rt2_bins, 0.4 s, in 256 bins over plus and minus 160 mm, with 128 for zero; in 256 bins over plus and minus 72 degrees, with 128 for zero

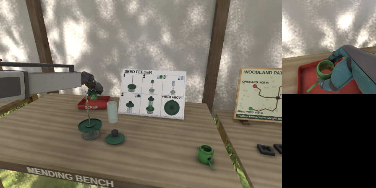R 874 -368 92, 46 34 -82, 59 -81 -1, 51, tips 15 11 123, 24 77 123, 6 77 123, -7 29 64, -17 31 57. Base. Camera -261 -473 507, 91 -20 -36, -21 -98 -1

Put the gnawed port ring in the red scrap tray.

0 129 127 103 130 129 128 155 128 128 128 128 128 128 128 128 128 128 128 128 128 128 128 128 128 128
